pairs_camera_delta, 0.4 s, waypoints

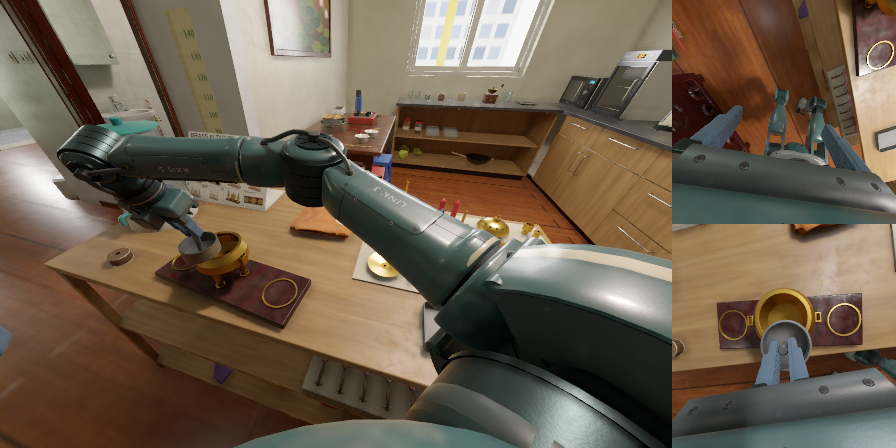R -313 15 488, 8 54 84, 98 12 -17, 12. L -299 105 130, 0 81 59, 80 -36 49, 110. Base. Head -37 36. Camera 521, 0 -81 -59

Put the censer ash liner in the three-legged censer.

R: position x=+10 y=-18 z=+41 rotation rx=+0.5 ry=-0.3 rz=+0.4 grip=-6 | L: position x=+0 y=+0 z=+0 | base forward=+0 left=+0 turn_left=+0.0 | head pan=+0.1 tilt=+0.0
